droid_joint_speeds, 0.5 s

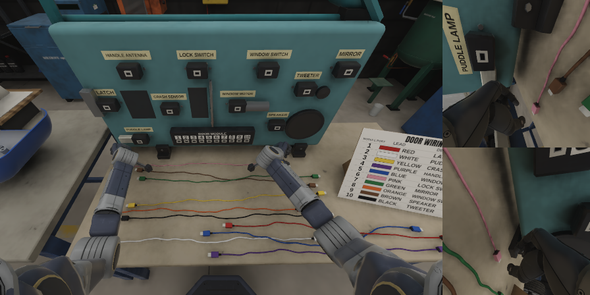R joints 23 38 -56 61 -24 -67 21, 623 -299 58, 1 -71 -70, 100 1 0, 14, tips 15 26 124, 15 67 125, 6 44 74, -10 40 66, -21 39 60. L joints 33 33 -31 58 -26 -47 -4, 612 475 59, -2 71 -71, -100 -2 0, 14, tips 15 -26 124, 16 -67 125, 6 -44 74, -10 -41 66, -22 -39 59. Torso joints 591. Base. Head 0 48. Camera 113 1 710, 67 0 -75, 0 -100 0

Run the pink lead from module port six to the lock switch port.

[-0.15, 0.06, 0.05, -0.22, -0.02, -0.05, 0.19, 0.86, 0.000, 0.000, 0.000, 0.000, 0.000, 0.000, 0.000, 0.000, 0.000, 0.000, 0.000, 0.000, 0.000, 0.000, 0.000, -0.15, 0.08, 0.04, -0.23, -0.21, -0.09, 0.37, 0.85, 0.000, 0.000, 0.000, 0.000, 0.000, 0.000, 0.000, 0.000, 0.000, 0.000, 0.000, 0.000, 0.000, 0.000, 0.000, 0.000, 0.000, 0.000, 0.000, 0.00, 0.00]
